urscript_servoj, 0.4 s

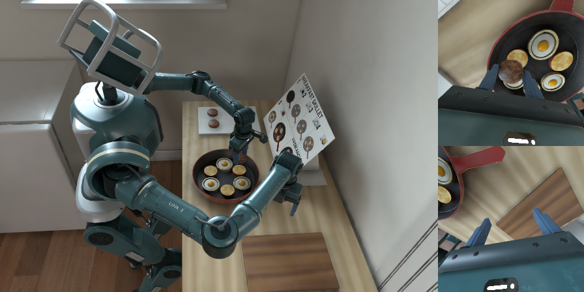R joints 83 44 -80 88 -95 94 -11, 520 -238 143, 1 1 -100, 81 -58 0, 90. L joints 71 22 -77 93 72 -96 22, 460 58 79, 0 1 -100, -71 -70 -1, 51. Torso joints 380. Base. Camera 190 -853 1068, 14 70 -70, 99 -16 3
servoj([1.4474, 0.7654, -1.4027, 1.5284, -1.6656, 1.6357, -0.1961]) # right
rq_move(46) # right
servoj([1.2330, 0.3823, -1.3463, 1.6217, 1.2558, -1.6830, 0.3919]) # left
rq_move(137) # left
set_torso([0.380])
set_base([0.000, 0.000, 0.0000])

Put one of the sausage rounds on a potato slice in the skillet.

servoj([1.1800, 0.3292, -1.3820, 1.5678, 1.1962, -1.6262, 0.3975]) # left
rq_move(143) # left
